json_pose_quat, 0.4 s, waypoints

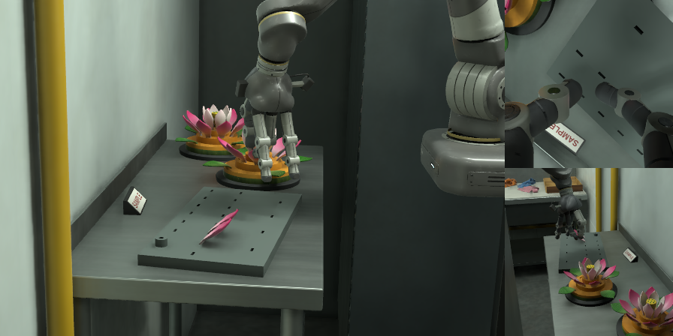R 527 54 145, 16 -34 -93, -41 83 -38, 13, tips 0 -19 176, 30 124 157, 0 17 179, -30 124 157. Base. Camera 497 1747 527, 2 -97 -25, -100 -3 2
{"arm": {"position": [0.527, 0.054, 0.145], "rotation": [0.041, -0.224, 0.955, -0.189], "gripper": 0.013, "thumb": [0.000, -0.019, 0.176], "index": [0.030, 0.124, 0.157], "middle": [0.000, 0.017, 0.179], "ring": [-0.030, 0.124, 0.157]}, "base": [0.000, 0.000, 0.000]}

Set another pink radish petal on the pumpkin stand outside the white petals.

{"arm": {"position": [0.528, 0.164, 0.140], "rotation": [0.091, -0.445, 0.873, -0.179], "thumb": [0.000, -0.018, 0.176], "index": [0.030, 0.125, 0.157]}}
